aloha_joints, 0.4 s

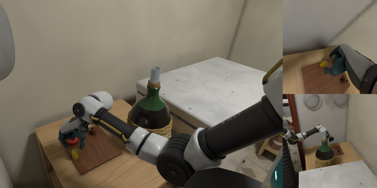R joints 29 0 74 16 -67 -26, 594 -187 73, 0 0 -100, 91 41 0, 28, tips 15 17 125, 15 76 125, 7 44 74, -10 40 66, -22 39 59. Torso joints 348. Base. Camera 146 148 608, 41 -77 -49, -86 -50 7
[0.512, 0.003, 1.286, 0.274, -1.173, -0.455, 0.29, 0.015, 0.017, 0.125, 0.015, 0.076, 0.125, 0.007, 0.044, 0.074, -0.010, 0.040, 0.066, -0.022, 0.039, 0.059, 0.348, 0.000, 0.000, 0.000]

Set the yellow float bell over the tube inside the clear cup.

[0.508, 0.005, 1.226, 0.284, -1.112, -0.475, 0.17, 0.015, 0.025, 0.125, 0.015, 0.067, 0.125, 0.007, 0.044, 0.074, -0.010, 0.040, 0.067, -0.021, 0.039, 0.059, 0.348, 0.000, 0.000, 0.000]
